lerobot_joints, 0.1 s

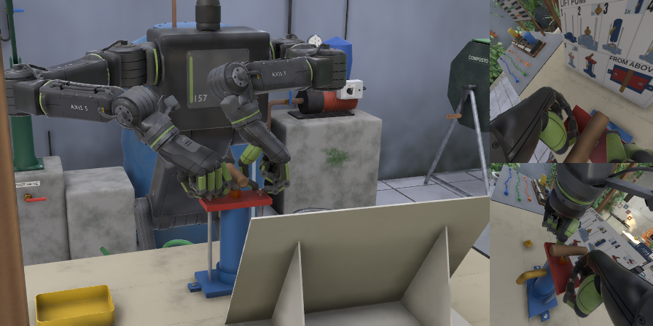R joints 87 56 -87 98 100 -46 -7, 531 -166 180, 2 19 -98, 68 72 15, 2, tips 18 34 106, 19 57 107, 7 45 63, -10 43 56, -22 42 51. L joints 94 -7 -89 63 71 -106 131, 532 -65 184, -2 -20 -98, -45 -87 19, 3, tips 18 -33 107, 18 -57 108, 7 -45 63, -10 -42 56, -22 -42 51. Torso joints 404. Base. Camera 1591 -519 612, -89 35 -30, 36 93 1
{"right_j1.pos": 86.6, "right_j2.pos": 55.7, "right_j3.pos": -86.5, "right_j4.pos": 98.3, "right_j5.pos": 99.8, "right_j6.pos": -45.7, "right_j7.pos": -7.0, "right_grip.pos": 2, "right_thumb_x.pos": 17.7, "right_thumb_y.pos": 34.2, "right_thumb_z.pos": 105.8, "right_index_x.pos": 18.5, "right_index_y.pos": 57.3, "right_index_z.pos": 107.1, "right_middle_x.pos": 6.8, "right_middle_y.pos": 44.8, "right_middle_z.pos": 62.7, "right_ring_x.pos": -10.0, "right_ring_y.pos": 43.1, "right_ring_z.pos": 55.9, "right_little_x.pos": -21.7, "right_little_y.pos": 41.6, "right_little_z.pos": 51.0, "left_j1.pos": 94.0, "left_j2.pos": -7.1, "left_j3.pos": -89.5, "left_j4.pos": 62.7, "left_j5.pos": 70.8, "left_j6.pos": -106.0, "left_j7.pos": 130.8, "left_grip.pos": 3, "left_thumb_x.pos": 18.4, "left_thumb_y.pos": -33.3, "left_thumb_z.pos": 106.9, "left_index_x.pos": 18.5, "left_index_y.pos": -56.9, "left_index_z.pos": 107.5, "left_middle_x.pos": 6.6, "left_middle_y.pos": -45.2, "left_middle_z.pos": 62.8, "left_ring_x.pos": -9.9, "left_ring_y.pos": -42.1, "left_ring_z.pos": 56.2, "left_little_x.pos": -21.8, "left_little_y.pos": -41.6, "left_little_z.pos": 50.6, "t1.pos": 404.2, "forward.pos": 0.0, "left.pos": 0.0, "turn_left.pos": 0.0}

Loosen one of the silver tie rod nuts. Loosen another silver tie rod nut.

{"right_j1.pos": 86.6, "right_j2.pos": 55.6, "right_j3.pos": -86.6, "right_j4.pos": 98.4, "right_j5.pos": 99.9, "right_j6.pos": -45.9, "right_j7.pos": -6.6, "right_grip.pos": 0, "right_thumb_x.pos": 17.7, "right_thumb_y.pos": 33.7, "right_thumb_z.pos": 105.8, "right_index_x.pos": 18.5, "right_index_y.pos": 57.8, "right_index_z.pos": 107.1, "right_middle_x.pos": 6.8, "right_middle_y.pos": 44.9, "right_middle_z.pos": 62.8, "right_ring_x.pos": -10.1, "right_ring_y.pos": 43.4, "right_ring_z.pos": 55.7, "right_little_x.pos": -21.3, "right_little_y.pos": 41.6, "right_little_z.pos": 51.0, "left_j1.pos": 94.0, "left_j2.pos": -6.5, "left_j3.pos": -89.7, "left_j4.pos": 64.1, "left_j5.pos": 70.4, "left_j6.pos": -105.3, "left_j7.pos": 129.9, "left_grip.pos": 1, "left_thumb_x.pos": 18.4, "left_thumb_y.pos": -32.8, "left_thumb_z.pos": 106.9, "left_index_x.pos": 18.5, "left_index_y.pos": -57.4, "left_index_z.pos": 107.6, "left_middle_x.pos": 6.6, "left_middle_y.pos": -44.5, "left_middle_z.pos": 62.4, "left_ring_x.pos": -10.0, "left_ring_y.pos": -42.3, "left_ring_z.pos": 56.1, "left_little_x.pos": -21.1, "left_little_y.pos": -40.9, "left_little_z.pos": 51.2, "t1.pos": 404.2, "forward.pos": 0.1, "left.pos": -0.1, "turn_left.pos": 0.0}
